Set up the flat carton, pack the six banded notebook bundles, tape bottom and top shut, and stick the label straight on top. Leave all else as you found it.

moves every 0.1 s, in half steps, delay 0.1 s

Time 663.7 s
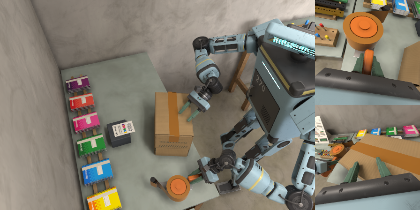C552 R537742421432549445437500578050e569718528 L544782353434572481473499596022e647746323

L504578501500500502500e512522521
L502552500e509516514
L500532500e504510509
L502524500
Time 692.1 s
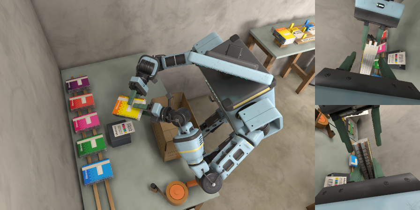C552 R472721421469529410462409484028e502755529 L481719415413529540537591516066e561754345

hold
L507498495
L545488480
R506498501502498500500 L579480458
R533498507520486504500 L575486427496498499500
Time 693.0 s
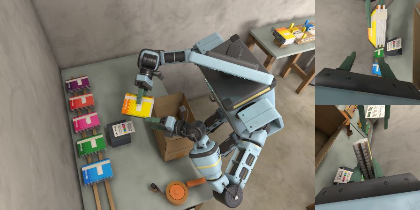C552 R487721425484557419473419448028e497740528 L492722392412531535537592510066e582753329

R569498524552468506500 L434572452489494502500
R571500524554468506500 L428578459489494502500
R568504526552468506500 L432578464489496502500
R570506526552468506500e496430456 L437582467490496500500
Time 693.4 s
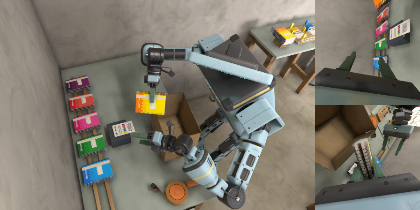C552 R502722430497584445493445417028e494725520 L478738383410532530535594505066e584759330

R570506528551468508500e502408470 L443590468490496500500
R568506528551468508500e509392473 L449592472489496502500
R566506527550470506500e518392471 L450594472489494502500
R564504527550470506500e525396464 L450592474492494500500
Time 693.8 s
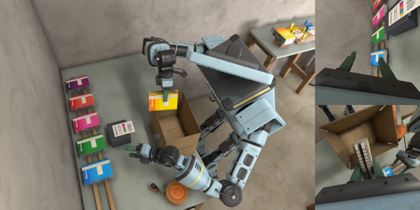C552 R515724435501597476514477404028e495709515 L467755377409533525534594499066e583763333

R560502528547472507500e532400461 L450594474492496500500
R537500517530482504500e523438474 L450594472489496502500
L452586472489496502500
L470556486
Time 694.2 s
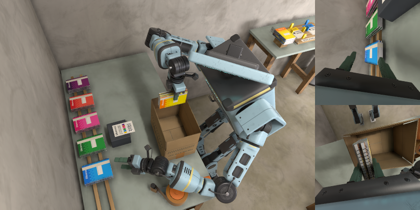C552 R525724439499600504530504405028e500690508 L456775371408534520534594494066e580768339

L489518496498498500500
hold
hold
hold
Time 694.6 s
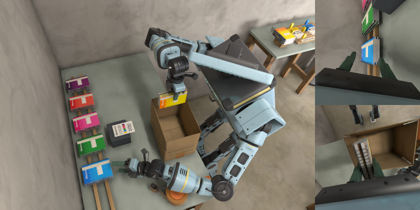C552 R525724439500600504530504405028e500690508 L453779369408534519534594493066e578769341

hold
R502540500502500502500e501496506 L480528506
R504580501504500503500e495512505 L463556511
R502596502504500501500e487534502 L459558510
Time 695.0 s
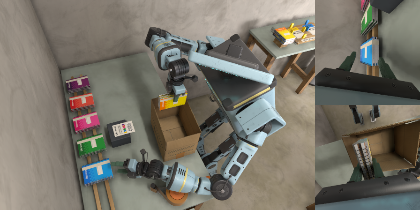C552 R525733439498600505530505405028e500691508 L449785370408535519534594493066e575770344

R502594502e486542497 L464540507
R504594503504500501500e487544493 L468520506
R506594503e489542492 L473508505
R507594503504500501500 L470508506
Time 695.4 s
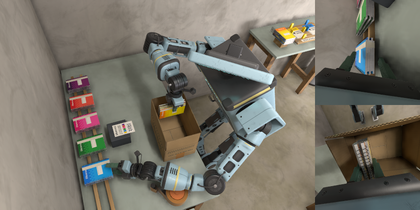C552 R526754440498600508530508405028e497701507 L443790372408534519534594493065e569769349

R507592505 L470508506
R506588511498500500500 L476498506
R503580517494500499500e490562518 L489488502
R500566520489500496500e490558541 L496476501
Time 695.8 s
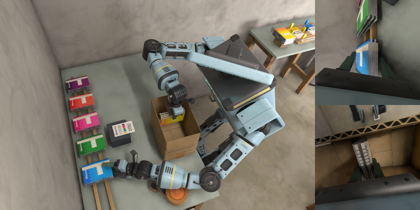C552 R527773442498600507530507405028e495713508 L438789373408535519534594493066e565766350

R497556524487500495500e494546550 L502470500
R497544516490500498500e497532536 L502478500
R499538506e500526512 L500492498500500500460
R500522500e500514502 L500502498500500500460
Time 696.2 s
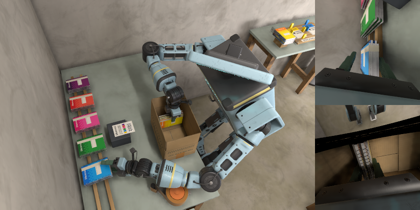C552 R527783445500600500530500405028e494720515 L439785373408535519534594493064e565766350

Re500506500 L500498498500500502460
L500502500500500500460
L498502500500500498490
L500506500500500498490
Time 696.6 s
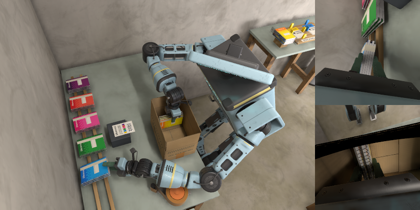C552 R527783445500600500530500405028e494721515 L439784372408533519533594493029e565766350

L500506500498500498490
L500506500499500496490
hold
hold
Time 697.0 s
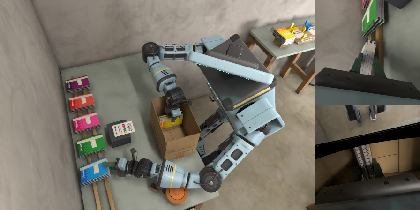C552 R527783445500600500530500405028e494721515 L439784372407533518532594494029e566766350

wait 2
R500514500500500498522
hold
R500508500
hold
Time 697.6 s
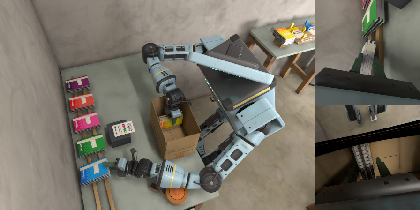C552 R527785445501600500530500405050e494722515 L439784372407533519532594494029e566766350

R500486500 L500496500
R498462500 L500474500
R498446500 L508444500
R500442500 L522416500502502500500
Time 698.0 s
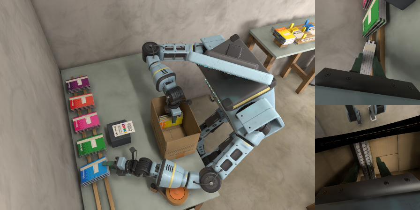C552 R526778445501600500530500404050e494718515 L439779373408536518535593493028e565764348

R502436500 L532402512506504503500
R500426500e503452505 L541408530510508502500
R498418500e506448503 L542414547512512502500
R498410500e508446502 L544418556514514503500
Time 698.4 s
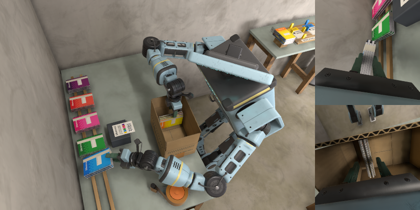C552 R526763445501600500530500405050e495709516 L448760378410534525535594497028e569760342

R500408500500500500500 L546416558514516503500
R500410500 L548420558514516501500
R498414498489506496520 L548422558516514501500
R494418491469516490500 L547420560516514501500
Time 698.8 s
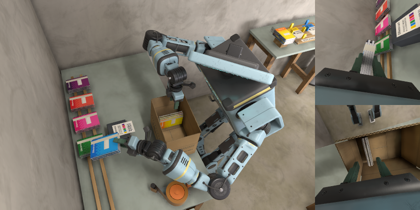C552 R526743445502600497528496404051e497699518 L458743390413531538535594503028e570756338

R476434489454522487500e505508580 L550426565516516501500
R449452492450524486500e506528595 L554434570516516501500
R430464492450524484500e507548599 L558440570514514501500
R424466491448524484500e513552590 L560440571514514501500
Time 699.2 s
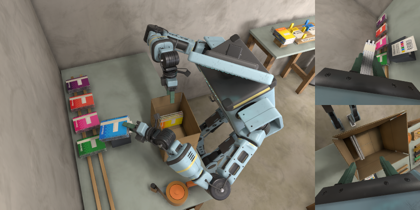C552 R517731443508592461510460409070e498705537 L470729405418527551536593510028e569754338

R424466493448524484500 L560442571516514501500
R424466493450524484500 L561444573516514501500
R422470495450524486500 L548456556512512502500
R420476494450524486500 L522478525
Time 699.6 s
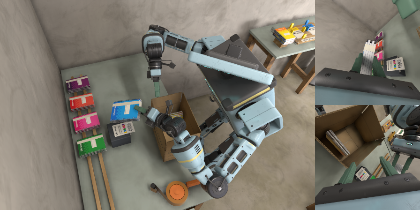C552 R503724442509573432491432427070e501713549 L482719418423522560538591515028e566754340

R417478496450524484500
R415480496450524484500e523548541 L498500498
R414482500450526484500
R416480500450526486500
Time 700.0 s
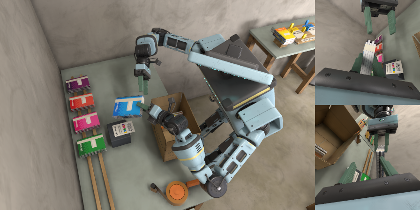C552 R482719441499537407469412465070e507727560 L483718419424521562538591516028e565753340

R437484500459518490500
R467494500481508494500
R492498500
R502500500500502500500
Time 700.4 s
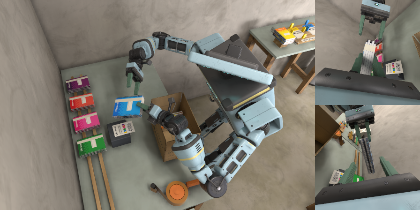C552 R473717442493520402463409484070e508733561 L483718419424521562538591516028e565753340

hold
hold
L500498500502500502500
hold
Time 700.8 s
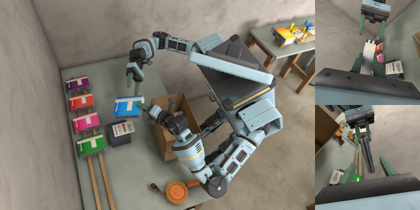C552 R473717442492520402463409484070e508733561 L483718419424521562538591516028e566754340

hold
hold
R495508475
R490514449502502500500
R491516441e476494459
